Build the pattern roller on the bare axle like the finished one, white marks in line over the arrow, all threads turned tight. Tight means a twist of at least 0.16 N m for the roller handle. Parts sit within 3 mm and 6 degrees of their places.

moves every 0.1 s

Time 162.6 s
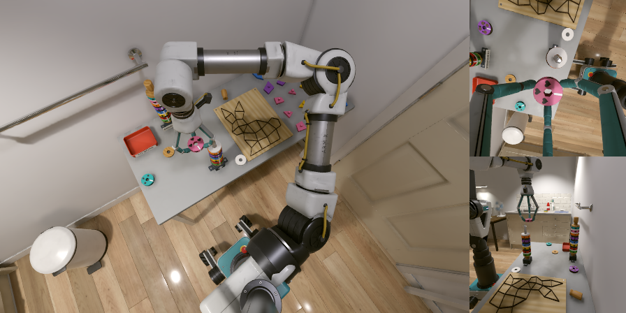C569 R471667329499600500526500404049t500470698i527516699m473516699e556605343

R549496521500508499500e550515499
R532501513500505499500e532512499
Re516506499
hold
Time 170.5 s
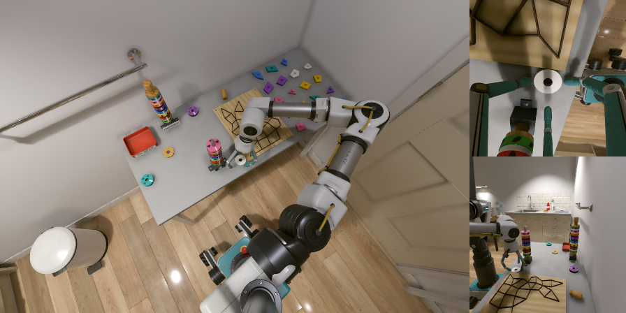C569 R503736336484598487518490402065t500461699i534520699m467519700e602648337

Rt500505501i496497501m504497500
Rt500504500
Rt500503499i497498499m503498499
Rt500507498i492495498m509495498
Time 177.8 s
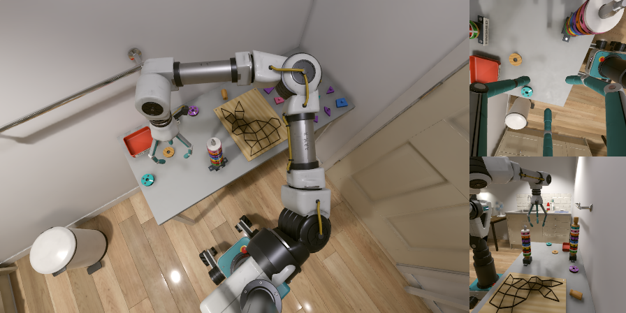C569 R443682324492599491531494405075t500456700i538522700m463522700e540612347

R437539483505491497500
R439541484505491498500
R441544484504491498500
R444547486504491498500
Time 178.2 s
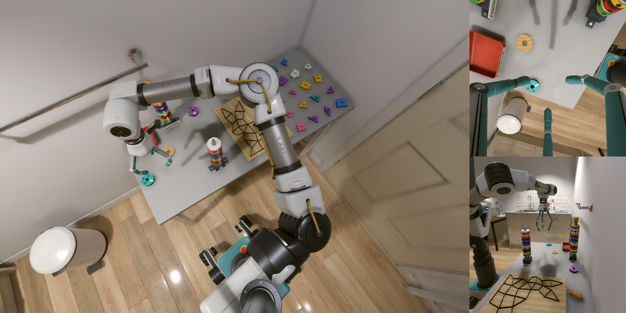C569 R424696319496600496541498409075t500456700i538522700m463522700e516616343

R446551486504492498500e437526481
R451554487504493498500e444528480
R457558488503494498500e449532480
R468554491502495499500
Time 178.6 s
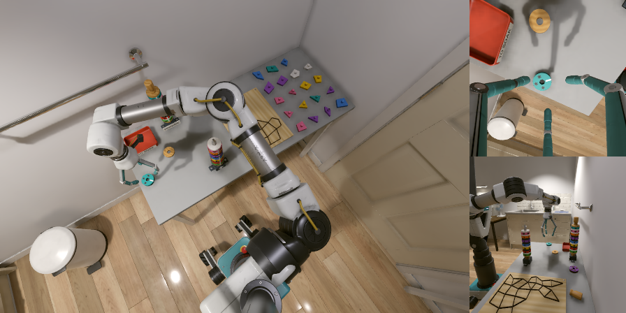C569 R408715316500600499548499413075t500456700i538522700m463522700e496625337

R480544494
R490529497
R497514498
hold
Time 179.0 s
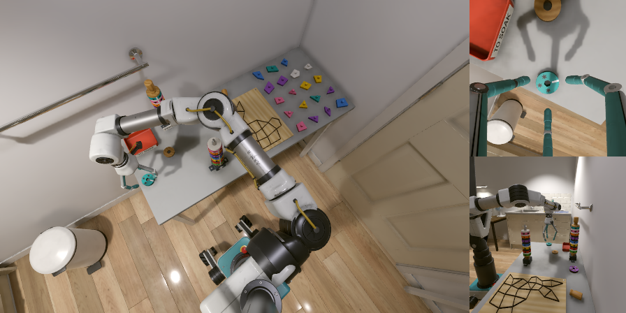C569 R404725315500600499550499413075t500456700i538522700m463522700e490632335

hold
hold
R501510499501500500500t500503500i497499500m502498500
R501520500t500504499i496498499m504497499
R501527499t500508498i490494498m510494498
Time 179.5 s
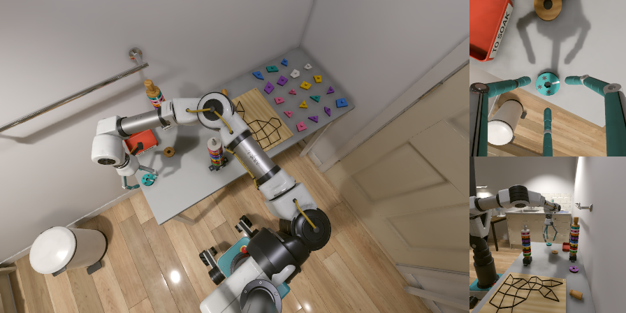C569 R404727316500600500550500413070t500459700i536521699m464520699e489633335

R500526499t500501500i499499500m501500500
R500520499
R500514499
hold
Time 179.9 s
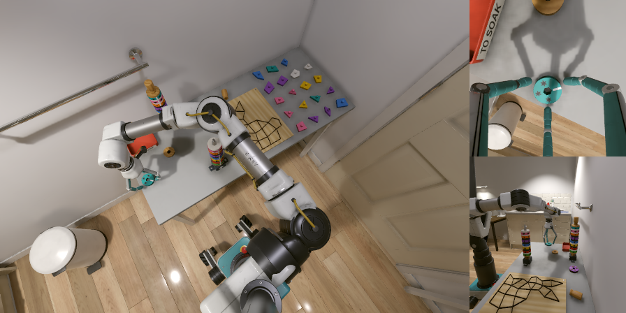C569 R405735316500600500550500413067t500460700i534520699m466520699e488638335

hold
hold
R500499499
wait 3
Rt500503500i498499500m502499500
Rt500505500i496498500m504497500
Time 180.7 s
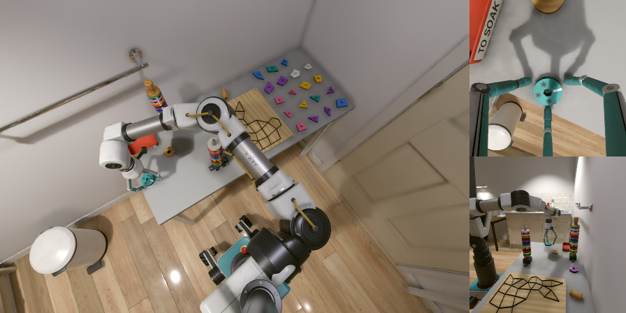C569 R404736316500600500550500413067t500460700i534520699m466520699e488638335

Rt500505500
Rt500505500i496498500m504497500
Rt500505500i496497500m504498500
Rt500501500i499499500m501500500
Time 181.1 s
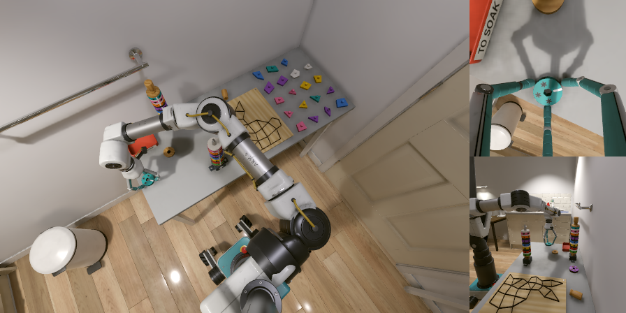C569 R404736316500600500550500413054t500467700i530517699m471517699e488638335

Rt500506498i492495498m508496498
Rt500514497i484491496m517490496
R500497499t500519495i477487493m523487493
R500489499t500517496i479488494m521488494
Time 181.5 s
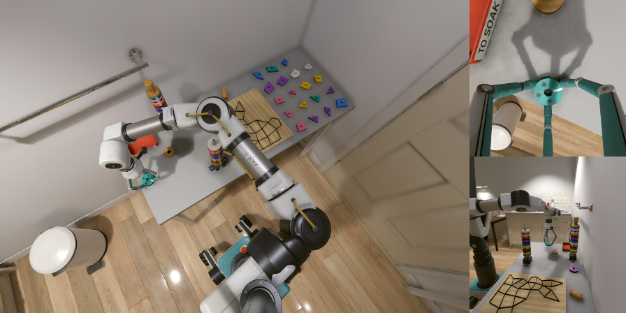C569 R404736316500600500550500413048t500471699i527515699m474516699e488638335

R501476499500501500500t500513497i483490495m517489495
R505456499500503500500t500510498i486492496m514490496
R510438500500506500500t500509498i488493497m512492497
R517427502501509500500t500508499i489494498m511493498
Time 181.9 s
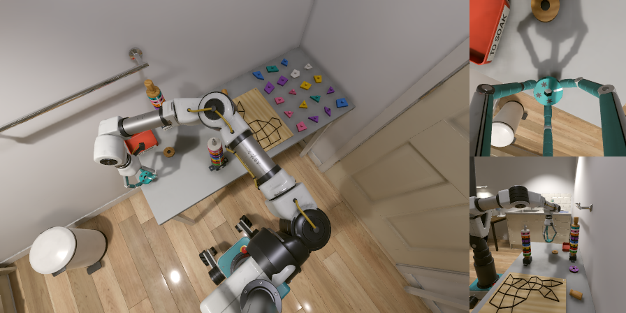C569 R406724316500600500548500412049t500470699i527516699m473516699e491632335

R524424504500512499500t500507499e529456504
R533426507500515499500i490494498m511493498e534457506
R540429508500517499500t500506499i491495498m509494498
R548434509500518500500t500505499i493496498m508495498
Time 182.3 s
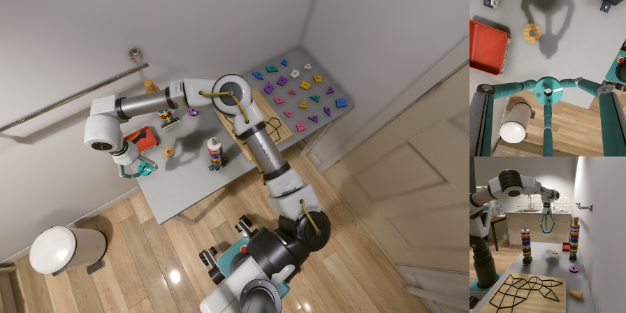C569 R415700319500600501533501406049t500470699i527516699m473516699e502617338

R554439511500518500500t500504499i494497498m506496498
R559444513500518499500i495497499m505497498
R562449514500519499500
R566455514500519499500t500507499i491495498m510494498
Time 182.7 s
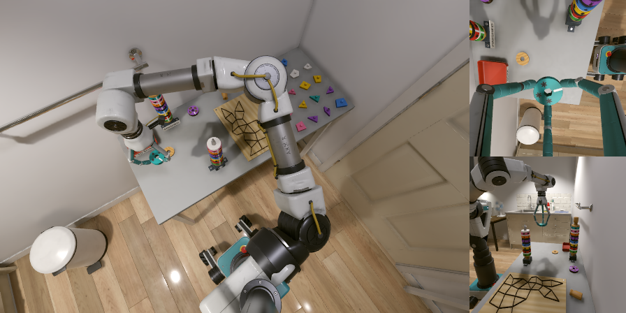C569 R434681323499600501512501401050t500470699i528516699m473516699e521607341

R569460514500519499500t500509498i487493497m513492497e568487506
R572466515499518499500t500510498i487492497m514492497e572492504
R574472516499517499500t500509498i488493497m512493497e574499503
R575481517500515499500t500508498i489494497m511494497e575505501
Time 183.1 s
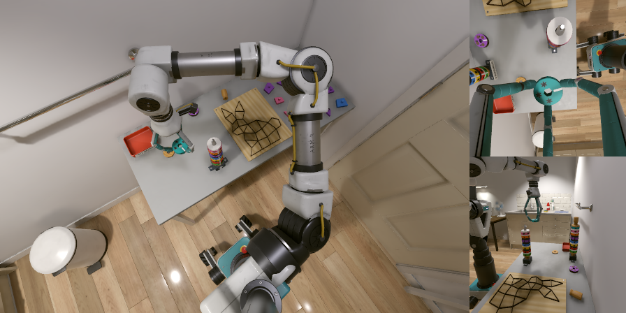C569 R457669328499600500491500400049t500470699i527515699m473516699e546603342

R574488516500513499500t500507499i490495498m510494498
R561495512500510499500t500506499i491495498m509494498
R544499508500507499500
R524501504i492496498m509495498
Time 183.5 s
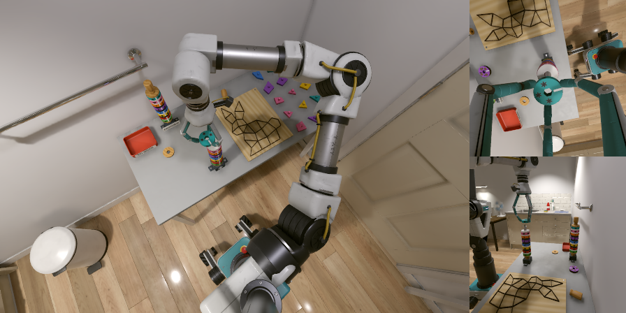C569 R478666333499600500478500402049t500470699i527516699m473516699e566607342

R510501501t500506499m508495498
hold
hold
hold
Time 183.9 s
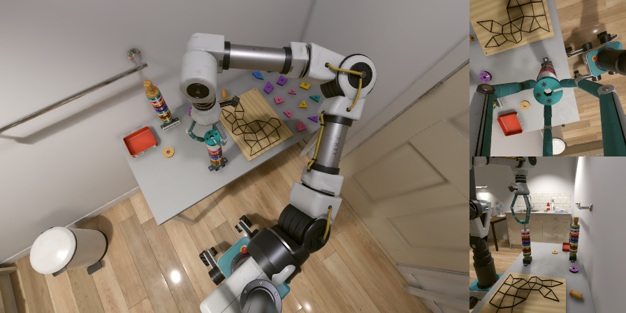C569 R481667334500600501477501403049t500470699i527516699m473516699e568608342

R499504500500502500500
R499509501
R500514501499502500500
R500515500
